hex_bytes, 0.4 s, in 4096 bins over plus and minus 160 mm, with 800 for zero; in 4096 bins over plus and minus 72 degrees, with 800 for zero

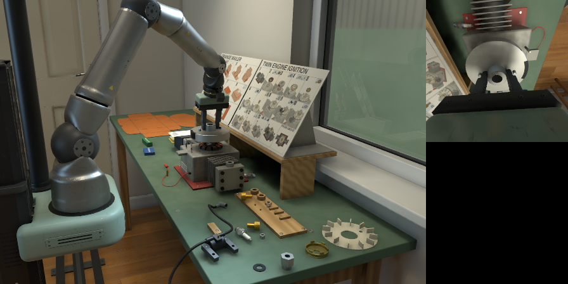R -11 349 1362, -7 98 19, -93 0 -37, 41. Base. Camera 539, 0 29 96, 100 0 0

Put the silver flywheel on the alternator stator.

818800881800800800BDD800800800
